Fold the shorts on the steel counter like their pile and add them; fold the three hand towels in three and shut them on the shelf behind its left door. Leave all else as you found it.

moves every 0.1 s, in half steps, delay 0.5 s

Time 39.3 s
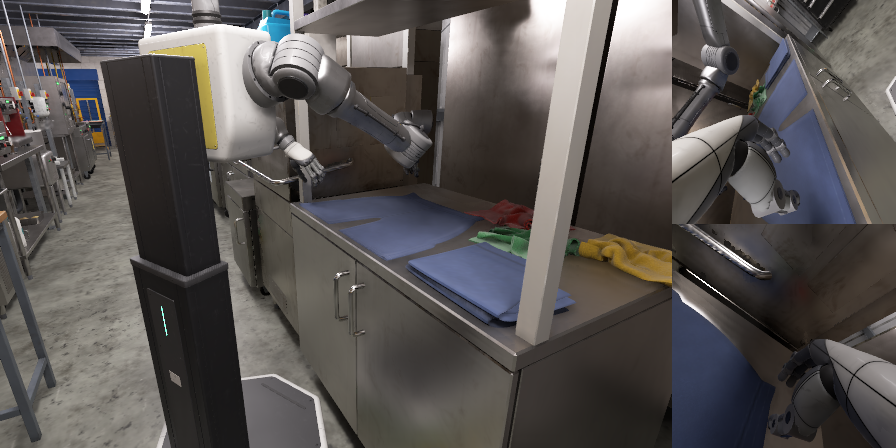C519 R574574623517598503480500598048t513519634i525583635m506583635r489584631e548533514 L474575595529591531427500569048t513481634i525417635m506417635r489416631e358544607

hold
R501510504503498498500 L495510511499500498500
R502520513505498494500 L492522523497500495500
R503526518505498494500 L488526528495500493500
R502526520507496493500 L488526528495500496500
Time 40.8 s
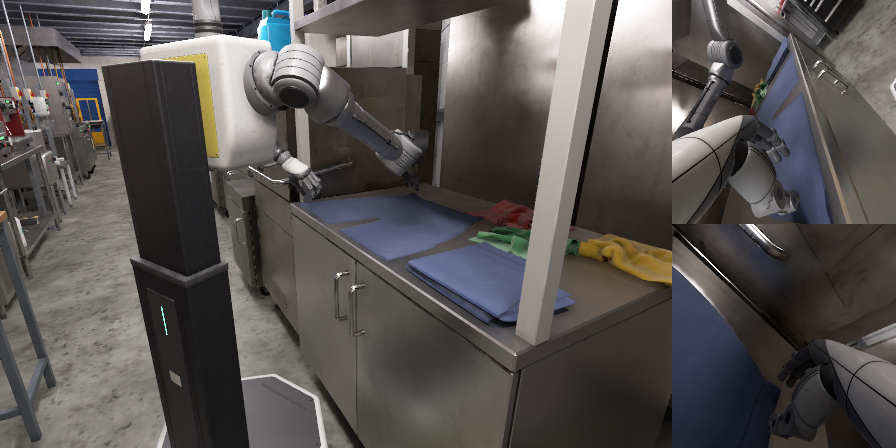C519 R576589632526596512475494597048t513519634i525583635m506583635r489584631e542538520 L470589607535590525428510569048t513481634i525417635m506417635r489416631e349545606

R499498496
hold
hold
hold
L500498497
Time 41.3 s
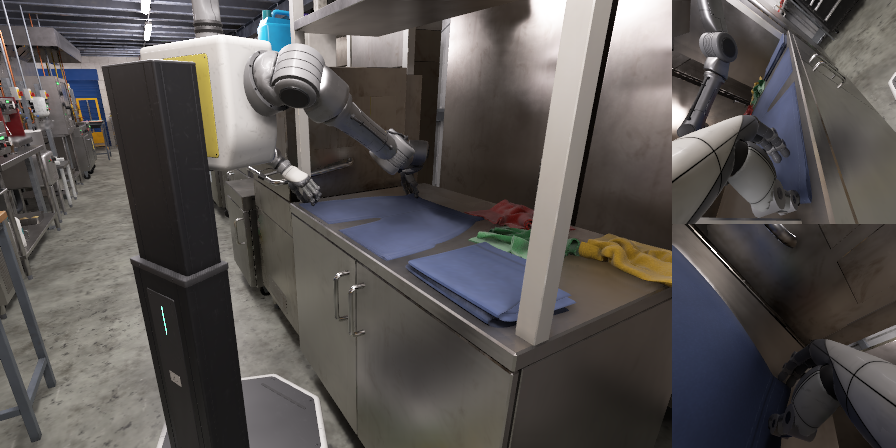C519 R577598634526596513475493596048t513519634i525583635m506583635r489584631e538538524 L469598613536590524428511569048t513481634i525417635m506417635r489416631e349546606

hold
R497496495 L499498496
hold
R499498496
L500498497
L500500497
L500502497
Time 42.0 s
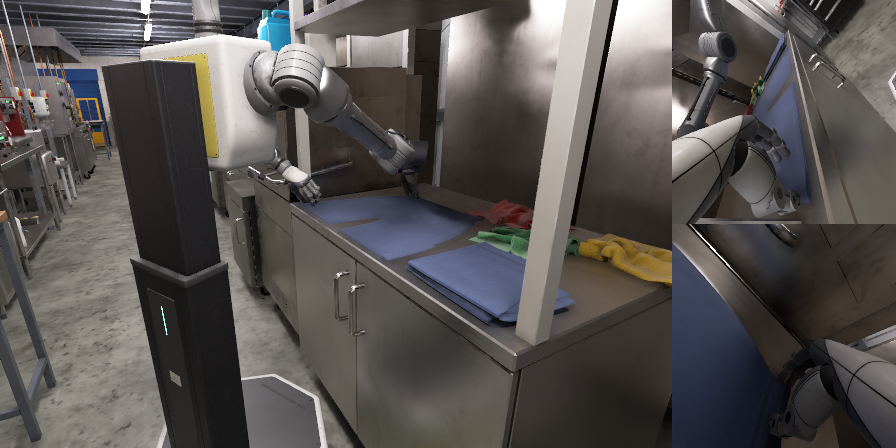C519 R577598634526595514475493596048t513519634i525583635m506583635r489584631e538538524 L469598612536590524428511569048t513481634i525417635m506417635r489416631e349546606

L500504497
L500504497
L499504498
L499504498
hold
hold
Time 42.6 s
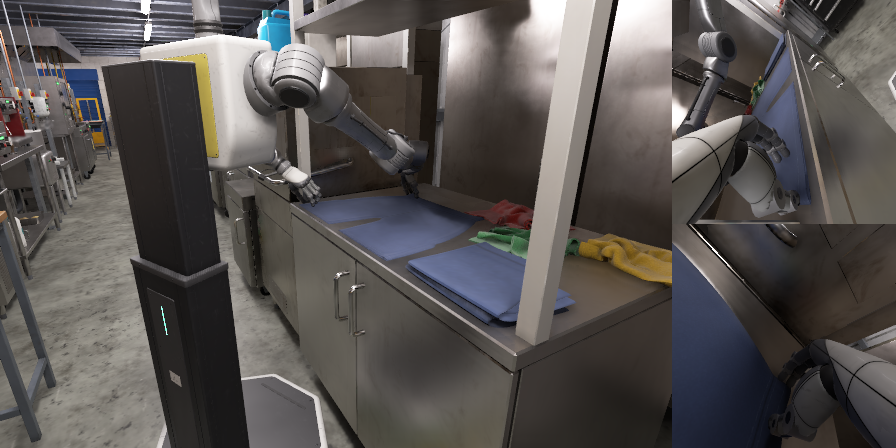C519 R577598634526595514475493596048t513519634i525583635m506583635r489584631e538538524 L469598612536590524428511569048t513481634i525417635m506417635r489416631e349546606

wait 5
L500504497501498502500
L500504497502500503500
L500502497502500503500
L499502498502500503500
L499504498502500503500
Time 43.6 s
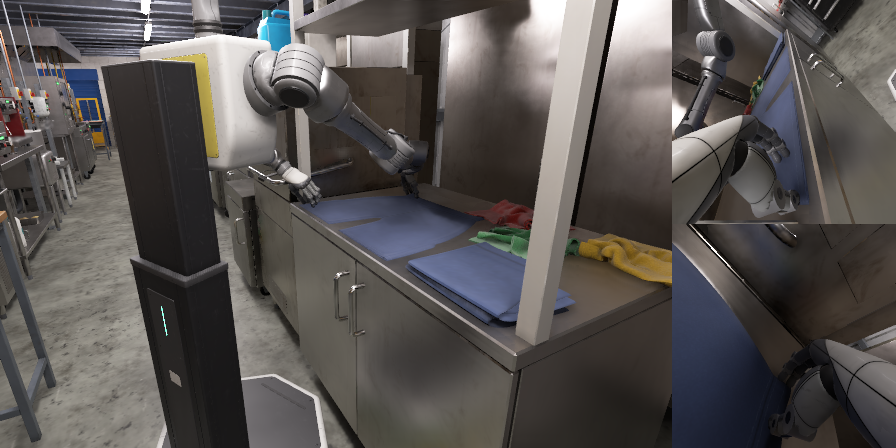C519 R577598634526595514475493596048t513519634i525583635m506583635r489584631e538538524 L469599612536590524428510569048t513481634i525417635m506417635r489416631e349546605

L499504498502500503500
hold
L499506498i501500501
hold
hold
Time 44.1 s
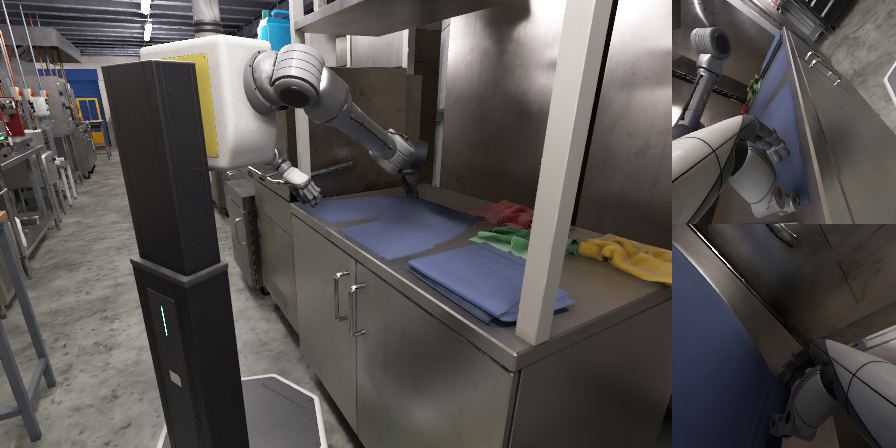C519 R577598634526595514475493596048t513519634i525583635m506583635r489584631e538538524 L470599612534590526428507569048t513481634i524417635m506417635r489416631e350547605

Li502499500
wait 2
L499504498t501497500i501504500m500504500r500504500
Lt501495500i500504500m500505500r500505500
Li500504500m500505500r500505500
L497506500t501496500i500504500m500505500r500505500
Lt501496500i500504500m500505500r500505500
Lm500505500r500505500
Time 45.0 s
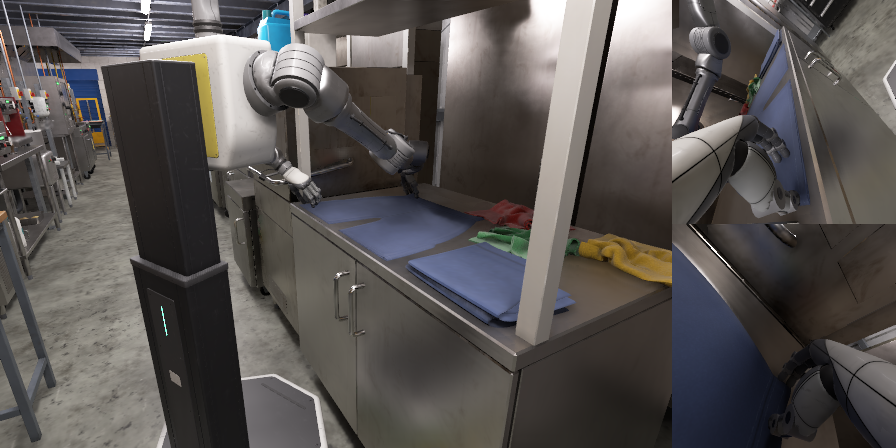C519 R577598634526595514475493596048t513519634i525583635m506583635r489584631e538538524 L470599612533590527428507569048t513482634i525418635m506417635r489416631e350547606

Lt501496500i501504500m500505500r500505500
Lt501496500i501504500m500505500r500505500
Lt501496500i501501500m500505500r500505500
Lt501496500i501500500m500505500r500505500
L496504501t501496500m500505500r500505500
